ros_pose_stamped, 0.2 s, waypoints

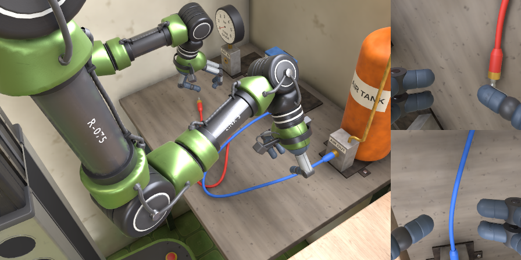R 448 -143 122, 4 11 -99, -10 99 10, 38, tips 0 -29 129, 12 27 130, -12 27 130. L 430 235 82, 35 -10 -93, -83 43 -35, 38, tips 0 28 129, 12 -27 130, -12 -27 130. Base. Camera 111 -561 794, 22 66 -72, 91 -41 -11
right_pose: {position: {x: 0.4479, y: -0.1429, z: 0.1217}, orientation: {x: -0.051, y: 0.997, z: 0.052, w: 0.020}}
right_gripper: {position: 0.0384}
right_thumb: {thumb_x: 0.0000, thumb_y: -0.0286, thumb_z: 0.1293}
right_index: {index_x: 0.0115, index_y: 0.0269, index_z: 0.1305}
right_middle: {middle_x: -0.0115, middle_y: 0.0269, middle_z: 0.1303}
left_pose: {position: {x: 0.4301, y: 0.2347, z: 0.0824}, orientation: {x: -0.517, y: 0.836, z: -0.134, w: 0.124}}
left_gripper: {position: 0.0380}
left_thumb: {thumb_x: 0.0000, thumb_y: 0.0281, thumb_z: 0.1292}
left_index: {index_x: 0.0115, index_y: -0.0269, index_z: 0.1302}
left_middle: {middle_x: -0.0115, middle_y: -0.0272, middle_z: 0.1304}
base: {forward: 0.0000, left: 0.0000, turn_left: 0.000}

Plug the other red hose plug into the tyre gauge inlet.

right_pose: {position: {x: 0.4485, y: -0.1430, z: 0.1215}, orientation: {x: -0.055, y: 0.997, z: 0.052, w: 0.019}}
right_gripper: {position: 0.0386}
right_thumb: {thumb_x: 0.0000, thumb_y: -0.0290, thumb_z: 0.1291}
right_index: {index_x: 0.0115, index_y: 0.0273, index_z: 0.1303}
right_middle: {middle_x: -0.0115, middle_y: 0.0273, middle_z: 0.1302}
left_pose: {position: {x: 0.4037, y: 0.2532, z: 0.0715}, orientation: {x: -0.625, y: 0.763, z: -0.079, w: 0.145}}
left_gripper: {position: 0.0375}
left_thumb: {thumb_x: 0.0000, thumb_y: 0.0275, thumb_z: 0.1287}
left_index: {index_x: 0.0115, index_y: -0.0267, index_z: 0.1300}
left_middle: {middle_x: -0.0115, middle_y: -0.0273, middle_z: 0.1303}
base: {forward: -0.0005, left: 0.0003, turn_left: 0.000}
